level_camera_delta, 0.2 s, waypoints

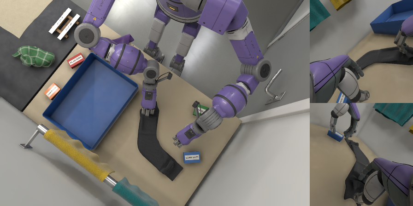R -18 1265 174, -2 99 -12, -14 -13 -98, 37, tips 15 21 124, 21 73 125, 4 74 125, -13 74 122. L 125 1218 38, -1 100 0, 78 0 63, 40, tips 15 -19 124, 21 -75 125, 4 -75 125, -12 -75 122. Base. Camera 1302, 0 99 15, 100 0 0

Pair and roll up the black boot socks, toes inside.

R500508492505500499501t500500500i500500500m500500500r500500500 L500500500500500500499t500500500i500499500m500500500 B500500500
